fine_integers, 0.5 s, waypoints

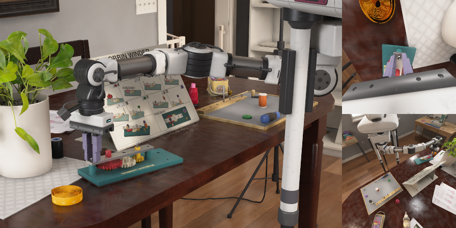R 252 681 69, 2 2 -100, 80 60 2, 18. Base. Camera -1139 999 583, 90 -35 -27, -37 -93 -1
25193,68113,6927,14076,27997,347,1775,0,0,0

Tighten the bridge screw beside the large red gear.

25207,68096,6944,-2294,31148,270,1774,-27,5,0
